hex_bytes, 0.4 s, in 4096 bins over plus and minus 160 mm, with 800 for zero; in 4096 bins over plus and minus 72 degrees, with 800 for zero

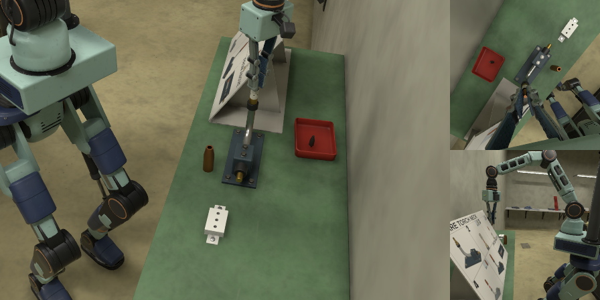R 122 634 925, 0 100 0, -76 0 -66, 11. Base. Camera 828, 5 68 73, 100 -8 0

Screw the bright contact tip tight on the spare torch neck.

8047FD8018067F9D14FFF800800800
